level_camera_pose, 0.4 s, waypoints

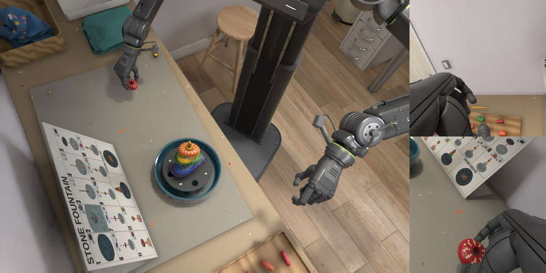R -197 962 727, 11 99 -8, -59 0 -80, 20, tips 12 16 105, 13 60 105, 5 37 53, -8 34 48, -18 35 43. L 249 689 237, -50 85 -14, 30 33 90, 20, tips 13 -16 91, 14 -62 91, 5 -37 62, -9 -34 56, -18 -33 50. Base. Camera 1068, 6 88 48, 100 -7 0
R451740432511599492441500420020t500500500i500500500m500500500r500500500l500500500 L562672309450585486530533590020t500500500i500500500m500500500r500500500l500500500 B500500500

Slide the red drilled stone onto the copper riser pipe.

R468722407514599497479500402005t502519496i502481495m500500499r499501499 Lt500501500i500501500
